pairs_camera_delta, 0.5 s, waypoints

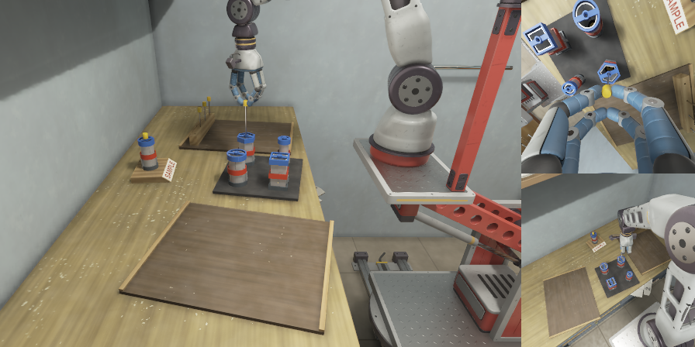R -37 -225 1070, 3 88 48, -87 -21 44, 10, tips 19 -14 146, 18 12 146, -18 4 144, -18 -8 144. Base. Camera 531, 1 -88 -48

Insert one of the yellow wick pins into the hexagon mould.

position x=+0 y=+48 z=+26 grip=-10 thumb thumb_x=+0 thumb_y=+10 thumb_z=-4 index index_x=+0 index_y=-15 index_z=-6 middle middle_x=+0 middle_y=-9 middle_z=-4 ring ring_x=+0 ring_y=+9 ring_z=-4 | base forward=+0 left=+0 turn_left=+0.0
